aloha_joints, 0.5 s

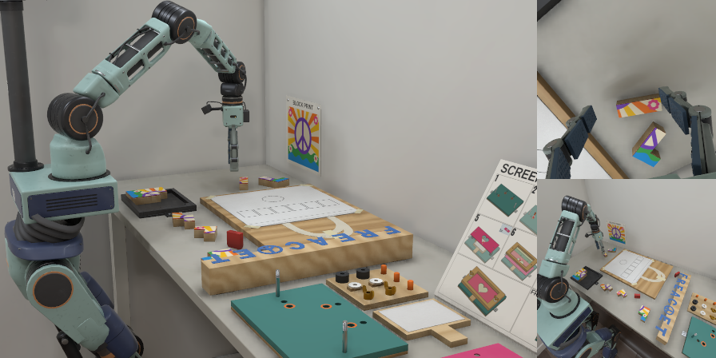R joints -11 49 27 79 -23 59 -119, 549 274 84, -1 0 -100, 32 95 0, 97. Torso joints 353. Base. Camera -283 -1800 586, 40 88 -24, 91 -42 -1
[-0.195, 0.851, 0.469, 1.374, -0.405, 1.021, -2.069, 0.70, 0.353, 0.000, 0.000, 0.000]

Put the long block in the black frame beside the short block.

[-0.219, 0.961, 0.439, 1.212, -0.411, 1.056, -2.051, 0.70, 0.353, 0.000, 0.000, 0.000]
